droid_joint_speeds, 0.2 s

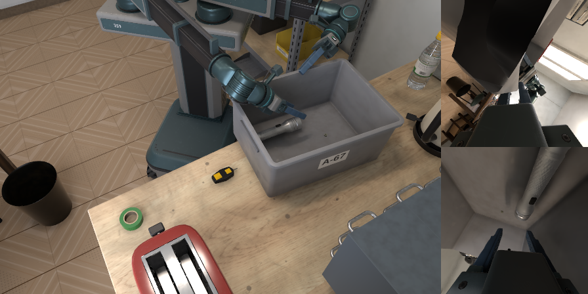R joints -49 175 175 49 -77 85, 443 553 98, -41 64 -64, -72 -67 -21, 52. L joints 78 28 64 71 -106 30, 349 544 176, 83 -46 -32, 51 38 77, 17. Torso joints 663. Camera 1204 554 869, -58 -19 -79, -28 96 -3

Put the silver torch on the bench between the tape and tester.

[-0.04, 0.014, 0.014, -0.52, -0.20, 0.55, 0.35, 0.00, 0.000, 0.000, 0.00, 0.00, 0.00, 0.99, 0.000]
